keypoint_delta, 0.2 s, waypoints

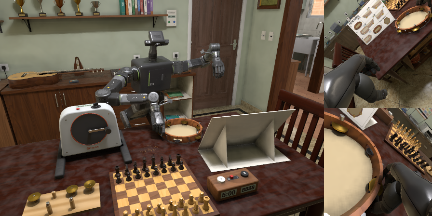R -19 671 1200, 0 100 0, 27 0 -96, 24, tips 16 18 108, 17 71 108, 6 43 69, -10 41 61, -21 40 56. L 399 440 1673, 0 100 -1, -11 1 99, 52, tips 15 -14 124, 21 -80 126, 4 -80 125, -13 -81 122, -28 -83 109. Base. Camera 1450, -1 38 92, 100 2 0

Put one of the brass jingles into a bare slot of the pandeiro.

R500501500501501497499501505t500500500i501498500m500500501r500500500l500500500 L500500500500500504501500495t500500500i500500500r500500500l500500500 B500500500
